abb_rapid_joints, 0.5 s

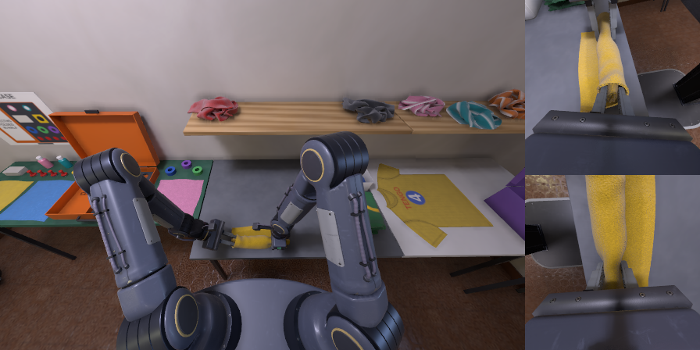R joints -34 53 -15 125 -31 4 -37, 342 -47 28, 8 11 -99, 100 3 8, 30. L joints 16 52 -11 120 62 41 173, 341 122 34, 0 -77 -64, -97 17 -19, 19. Torso joints 521. Base. Head 0 48. Camera 52 1 774, 67 0 -74, 0 -100 0
T_ROB_R: MoveAbsJ [-34.4,53.5,-15.0,125.3,-30.9,4.4,-36.8], vmax, fine, tool0;
T_ROB_R: g_MoveTo 29.6;
T_ROB_L: MoveAbsJ [15.7,51.6,-10.8,120.4,62.1,41.1,172.5], vmax, fine, tool0;
T_ROB_L: g_MoveTo 18.6;
Set_torso [521.5];
Set_base [0.0,0.0,0.0];
Set_head [0.1,47.9];

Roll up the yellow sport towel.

T_ROB_R: g_MoveTo 29.2;
T_ROB_L: MoveAbsJ [14.8,50.4,-15.8,119.2,60.0,45.8,173.0], vmax, fine, tool0;
T_ROB_L: g_MoveTo 16.6;
Set_base [0.0,0.2,0.0];
Set_head [0.3,47.9];
